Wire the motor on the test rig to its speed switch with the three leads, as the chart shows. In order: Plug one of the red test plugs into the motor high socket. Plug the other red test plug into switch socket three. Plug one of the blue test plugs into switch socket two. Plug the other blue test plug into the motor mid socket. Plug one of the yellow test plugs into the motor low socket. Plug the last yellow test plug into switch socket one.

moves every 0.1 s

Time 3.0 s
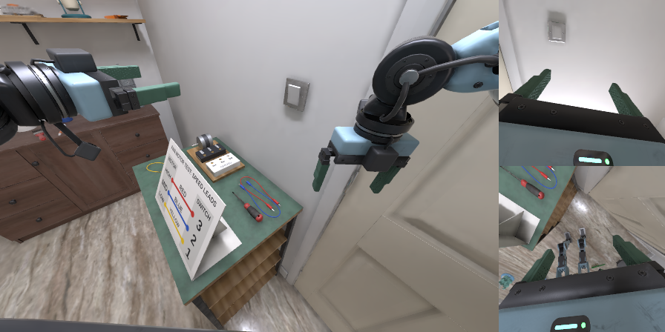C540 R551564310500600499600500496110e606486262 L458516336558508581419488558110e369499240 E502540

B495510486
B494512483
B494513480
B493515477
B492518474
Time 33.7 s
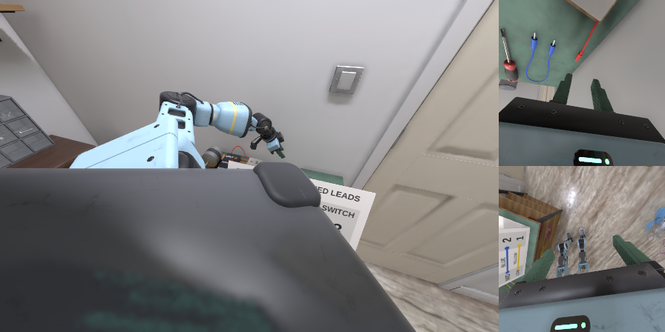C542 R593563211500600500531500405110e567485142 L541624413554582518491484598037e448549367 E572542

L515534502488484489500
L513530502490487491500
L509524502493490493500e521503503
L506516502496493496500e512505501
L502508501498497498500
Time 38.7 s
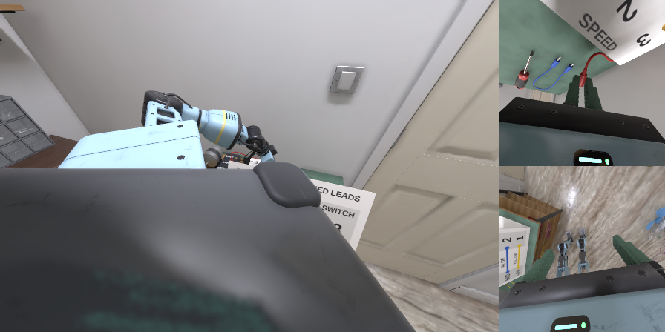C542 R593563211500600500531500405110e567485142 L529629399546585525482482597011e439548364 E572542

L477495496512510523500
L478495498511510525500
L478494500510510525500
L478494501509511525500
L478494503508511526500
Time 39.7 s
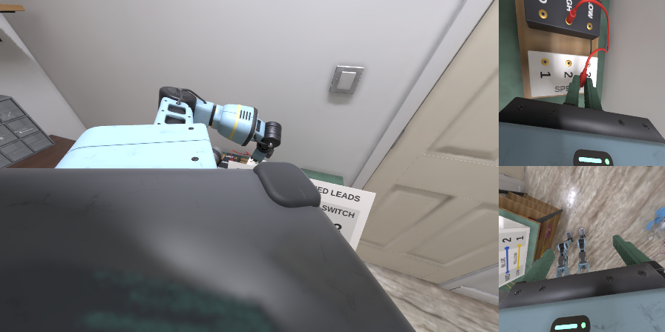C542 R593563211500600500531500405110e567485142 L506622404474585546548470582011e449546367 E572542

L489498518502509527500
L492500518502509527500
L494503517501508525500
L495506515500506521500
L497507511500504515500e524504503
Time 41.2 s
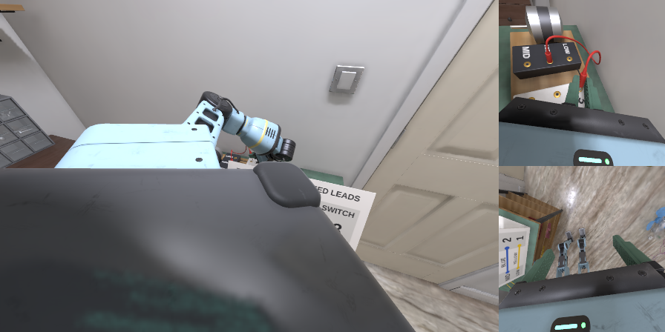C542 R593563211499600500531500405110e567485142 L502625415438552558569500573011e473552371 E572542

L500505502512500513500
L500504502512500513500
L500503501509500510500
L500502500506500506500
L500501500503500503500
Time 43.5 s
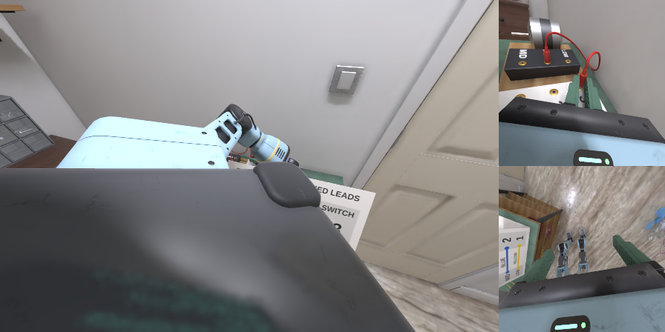C542 R593563211499600500531500405110e567485142 L502630415430528566569500573011e487560369 E572542

L499502500
L500501500499500499511
hold
hold
L499500500499500500500
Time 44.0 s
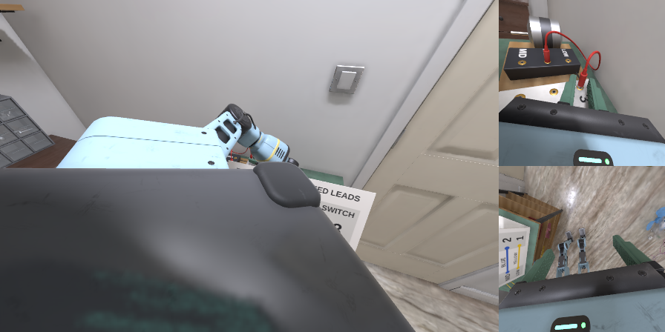C542 R593563211499600500531500405110e567485142 L502630415431529566569500573022e487560369 E572542

L500500500499500499500
L500500500496500496500
L501500500492500492500
L500500500489500489500
L500499500488500487500
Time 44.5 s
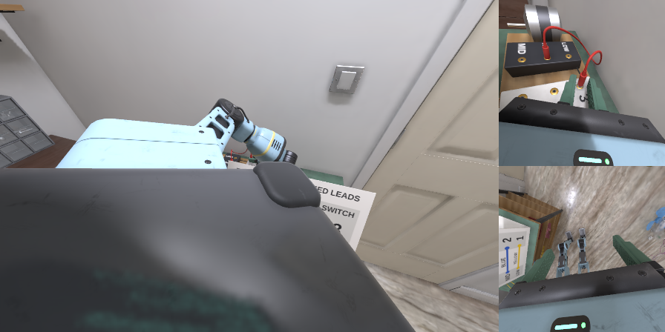C542 R593563211499600500531500405110e567485142 L502630415435546561569500573022e481557370 E572542

L501499500487500487500
L501499500488500487500
L501500500490500489500
L501500500492500491500
L501500500495500495500
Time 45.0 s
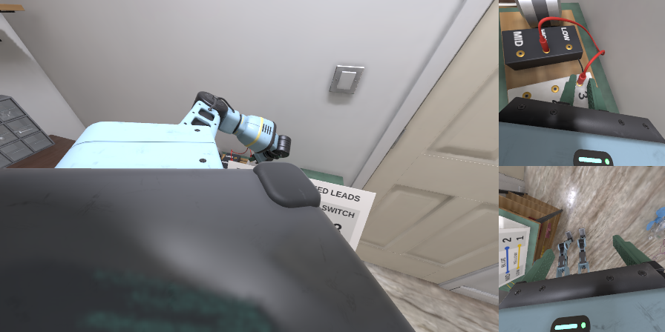C542 R593563211499600500531500405110e567485142 L502630415447569550569500573022e469552371 E572542

hold
hold
L499500500500500500478
hold
hold
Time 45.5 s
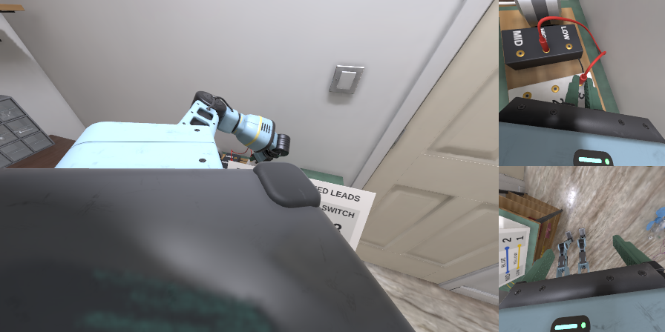C542 R593563211499600500531500405110e567485142 L502630415448569550569500573011e468551371 E572542

hold
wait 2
L500502500
L499505501
L499509501499500499500
L499513501
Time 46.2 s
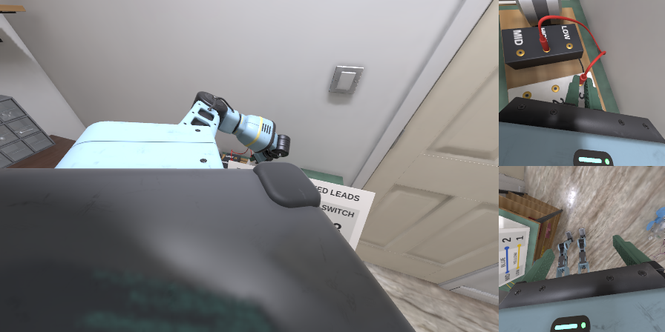C542 R593563211499600500531500405110e567485143 L502631416448569550568500573011e469552372 E572542

L499513501498500498500
L499513502497501497500
L499510501498501499500
L500510501500501501500
L500510501501500502500
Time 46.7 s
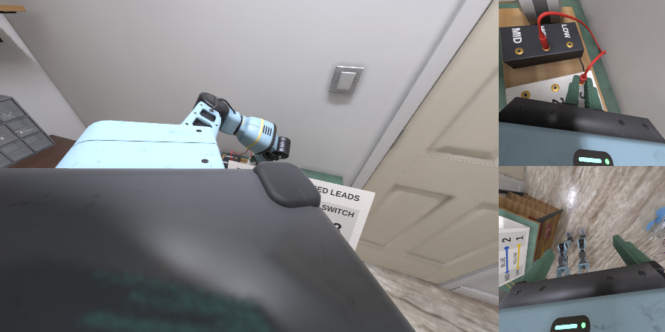C542 R593563211499600500531500405110e567485143 L502632416446567551568499573011e470552372 E572542

L500509501501500502500
L499506501499501499500
L499502501496501496500
L500500501
L500499501
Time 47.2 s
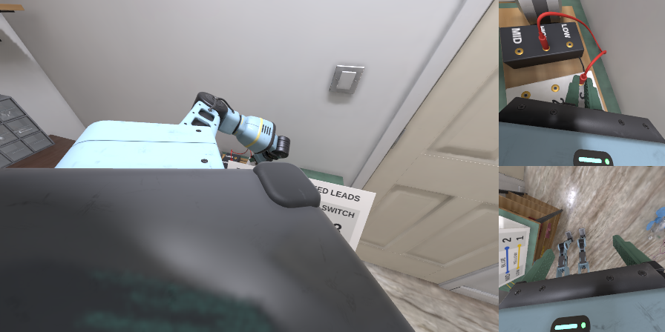C542 R593563211499600500531500405110e567485142 L502632415447569550569500573011e469552371 E572542

L500498501
hold
hold
L500500501
L500501501501500500521
hold
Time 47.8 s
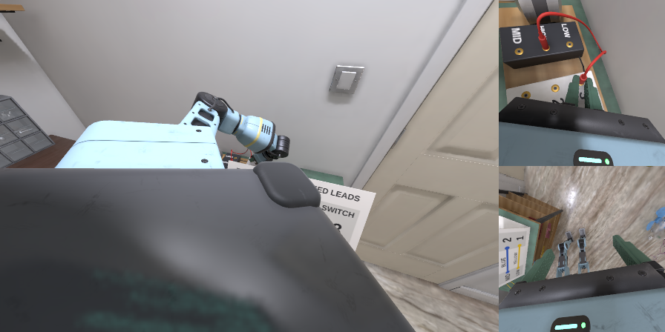C542 R593563211500600500531500405110e567485142 L502632415448570549569500573011e469552371 E572542

hold
hold
L500499499
L499495495500499499500
L498490492501497498500
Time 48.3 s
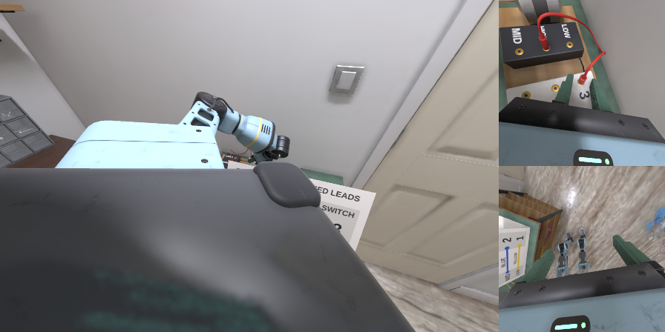C542 R593563211499600500531500405110e567485142 L502631414448570550568499573032e468551371 E572542

L494485488502494495500
L491483483504490491500
L486483480506485487500
L482484479507481485500
L482486480508479485500
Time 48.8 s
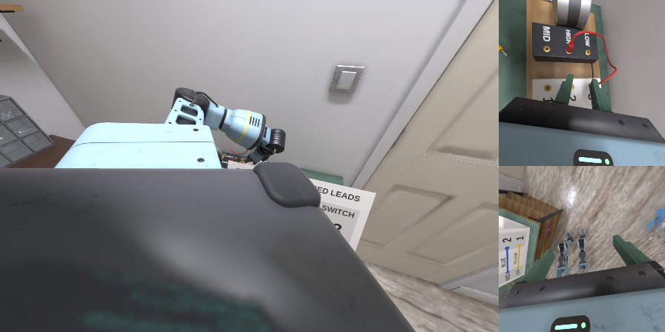C542 R593563211499600500531500405110e567485142 L496623405452575545549480585032e455548369 E572542

L483490481508478485500
L484492479508478485500
L486493477508477485500
L493494477508476486500e482501494
L500496477508476487500
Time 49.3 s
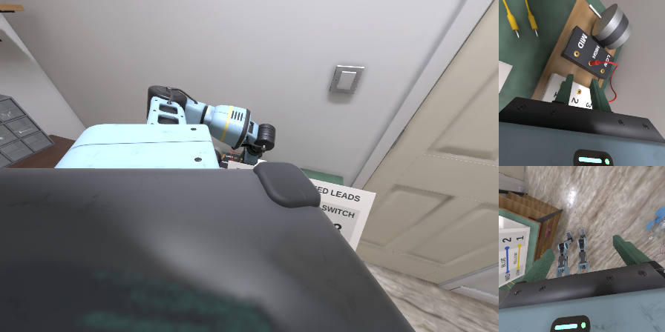C542 R593563211499600500531500405110e567485142 L489618394456581538502458591032e442545365 E572542

L508499478509476488500
L514501480509476489500
L520502483509476489500
L524503486509475489500
L526505489510475490500
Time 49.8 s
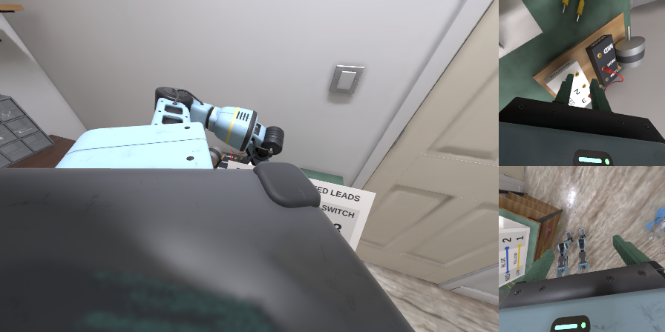C542 R593563211499600500531500405110e567485142 L497618384459584534454448572032e448546367 E572542

L527505492510475491500
L528505494510475491500
L528506495511475491500
L528506497512475492500
L528506498512475493500e534500504
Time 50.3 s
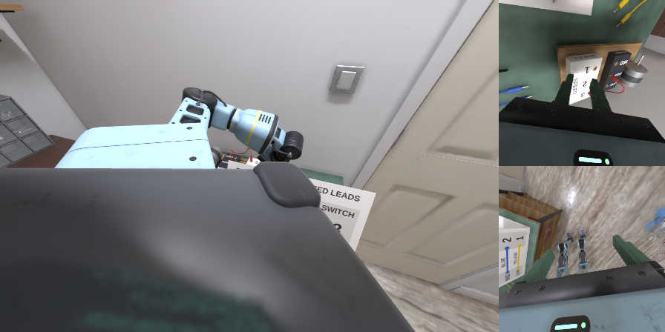C542 R593563211500600500531500405110e567485142 L512621381457584532421448531032e465548371 E572542

L528506499512476493500
L528506499513476493500
L526507499513476493500
L527507500514476494500
L527507501515476494500
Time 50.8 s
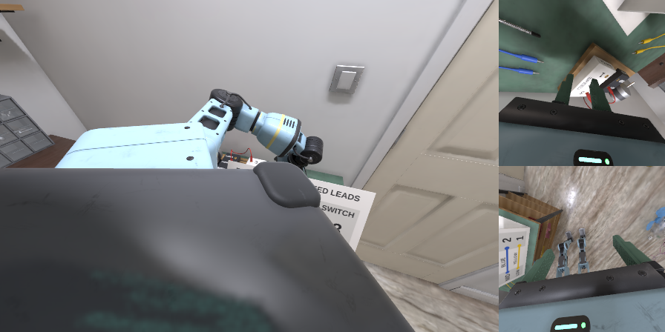C542 R593563211500600500531500405110e567485142 L527625380453582532412457480032e483550371 E572542

L527508501515477494500
L527508502516477495500
L526508503516477495500
L525510503517478495500
L524512504518479496500
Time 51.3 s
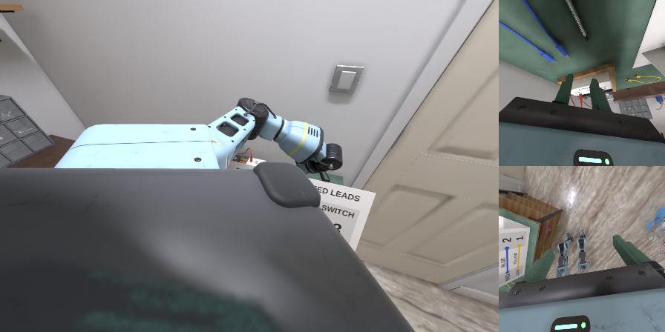C542 R593563211500600500531500405110e567485142 L541629382446577535428479434032e502555366 E572542

L521513504516482496500e533510485
L517513504514485497500
L513511504510489498500
L508510503507494498500
L504505502
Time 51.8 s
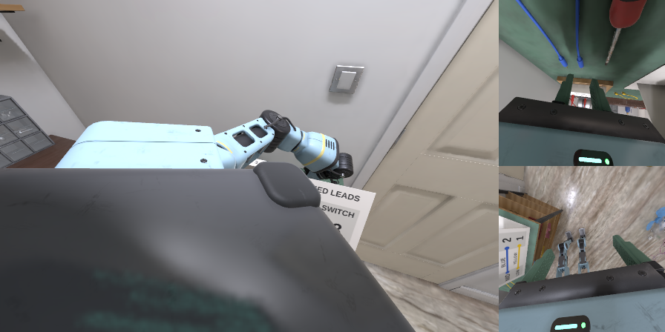C542 R593563211499600500531500405110e567485142 L550636384440571537446499416032e515561359 E572542

L501501500501499500500
L500500500500500500500
hold
hold
L498503502
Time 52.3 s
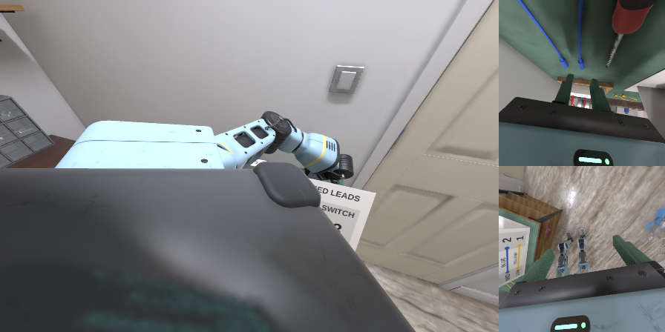C542 R593563211499600500531500405110e567485142 L550636384440571538447500415032e516561359 E572542

L496507504
L493512507500499500500
L491516509
L491518508500499500500
L493517507
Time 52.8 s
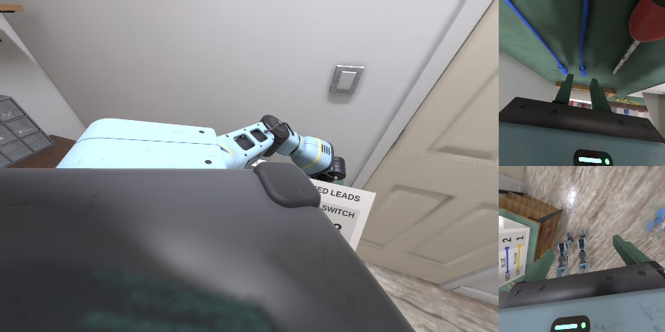C542 R593563211499600500531500405110e567485142 L547643387440571537448500415032e515564358 E572542

L496514504
L497510502
L499506500
L500503500
L500504500
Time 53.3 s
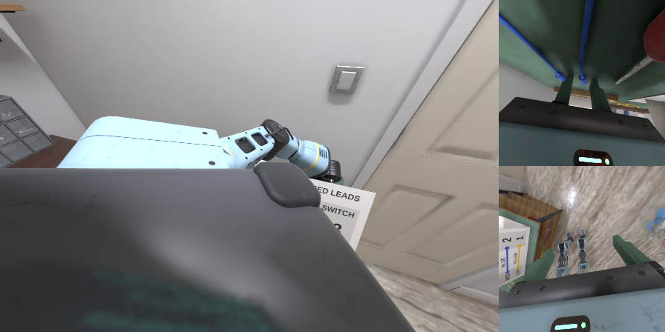C542 R593563211500600500531500405110e567485142 L545647389440570537448501415032e515567358 E572542

hold
hold
L500502500
L500500500499500500468
hold
hold
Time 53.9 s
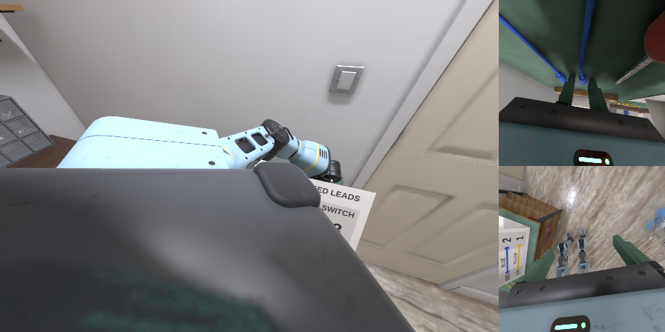C542 R593563211499600500531500405110e567485142 L545647389439570537448500415018e515567357 E572542

hold
hold
hold
L500499500
L499494501
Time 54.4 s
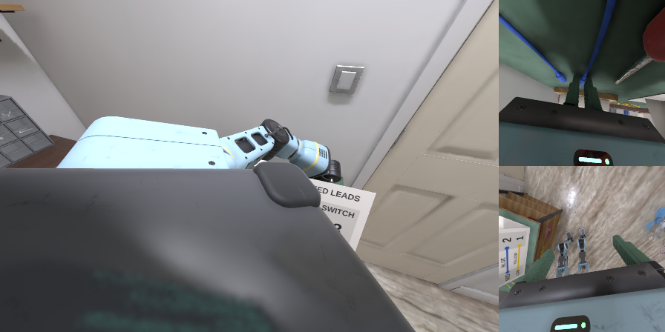C542 R593563211499600500531500405110e567485142 L545647388439570537448500415011e515567358 E572542

L499487501
L498477502500500499500
L495468503499500498500
L494461505499499494500
L492458505499497489500
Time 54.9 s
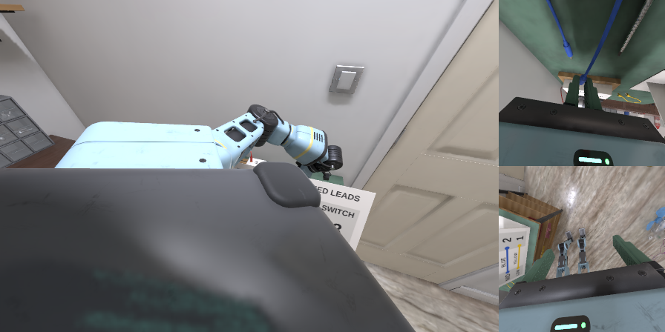C542 R593563211499600500531500405110e567485142 L543631390445575536448503414011e507558364 E572542

L490460506499496484500
L489464507498496480500
L486470508497495476500
L482474508496494474500
L477481508495494474500
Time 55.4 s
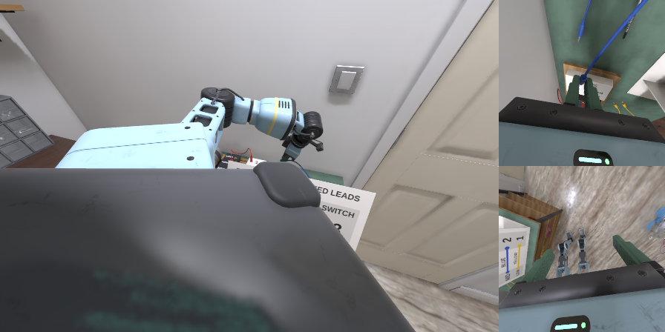C542 R593563211499600500531500405110e567485142 L535614394478593529461519410011e477548371 E572542

L474487509494494474500
L471494509494494475500
L470499509493493475500
L469504508492493474500e436499477
L469506508492494474500
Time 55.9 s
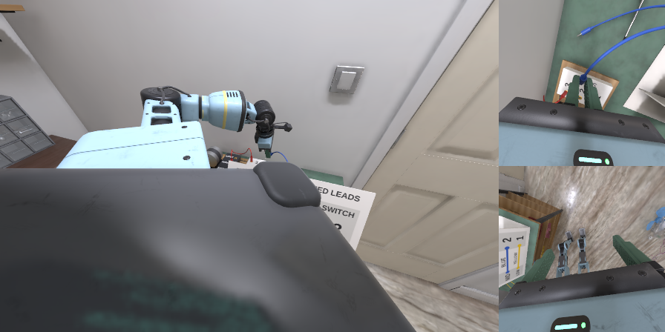C542 R593563211500600500531500405110e567486142 L519613398521596517483521404011e441545364 E572542

L469507508491494475500
L468509509490494476500
L470510509490494476500
L471511509491494476500e470524473
L475512508492495479500e479531477
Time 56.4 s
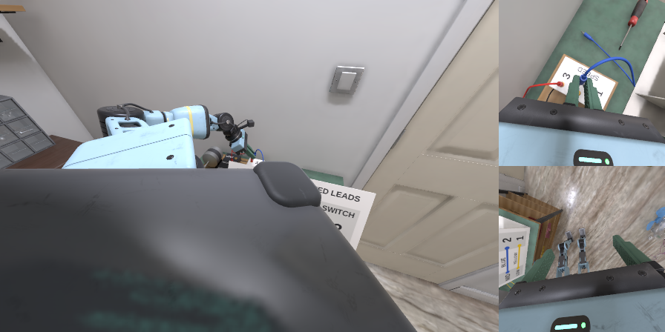C542 R593563211499600500531500405110e567485142 L503619403561579506500507400011e419551349 E572542

L480513505493497483500e487530482
L488511503495498489500e494524488
L494508502497499494500
L497505500498500497500
L499501500
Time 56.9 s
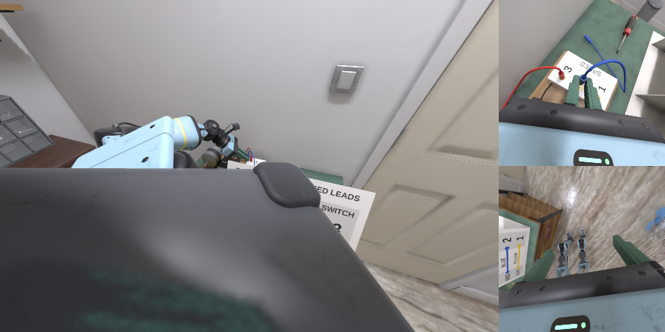C542 R593563211500600500531500405110e567485142 L498623403572569502503500400011e415562343 E572542

hold
hold
L500503500
L500506499
L499509498500500501500
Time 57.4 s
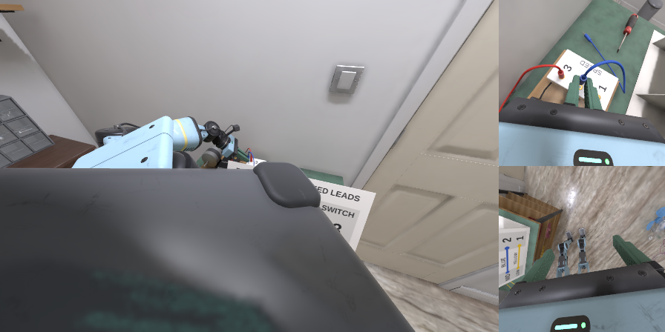C542 R593563211499600500531500405110e567485142 L498625403572569502503500400011e415562343 E572542

L499512498
L499512499
L500510499
L500508500
L500508500
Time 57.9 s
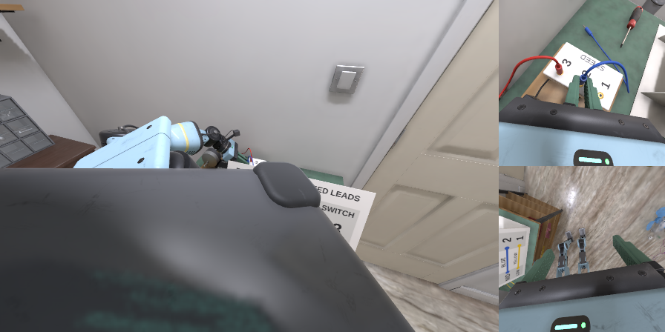C542 R593563211499600500531500405110e567485142 L498630402572570502503500400011e416564344 E572542

L500505500
L499504501
hold
L499503501500499501500
hold
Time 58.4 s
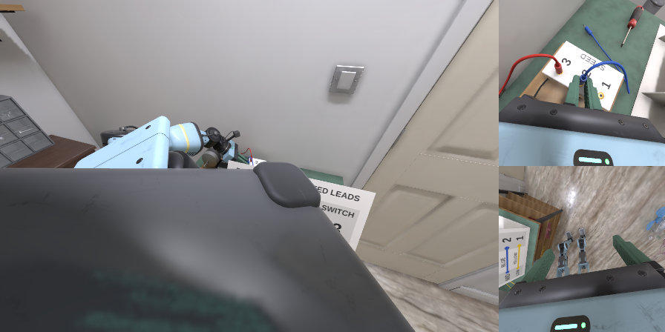C542 R593563211499600500531500405110e567485142 L498631403572570502503500400011e416564344 E572542

hold
L500506500
L500509500
L500511501500500502500e503505500
L500512501500500503500e504503503
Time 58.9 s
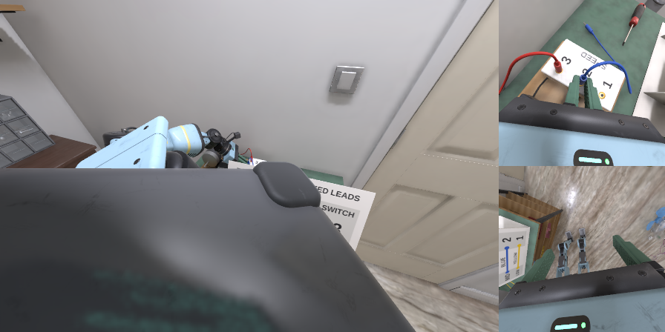C542 R593563211500600500531500405110e567486143 L498633403571570502503500400011e417566345 E572542

L500513501500500503500
L500512501500500503500
L500510500500500501500
L499510501500500499500
L499510501500500498500
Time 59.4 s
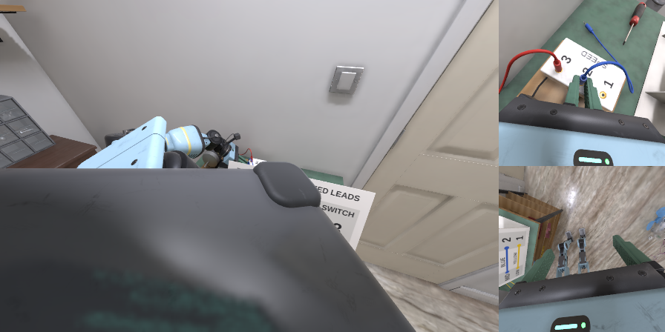C542 R593563211499600500531500405110e567485143 L498634403572569502503500400011e417567345 E572542

L499510501500500498500
L499506501500500501500
L500503501499499504500
L500501500
L500499500500500502500
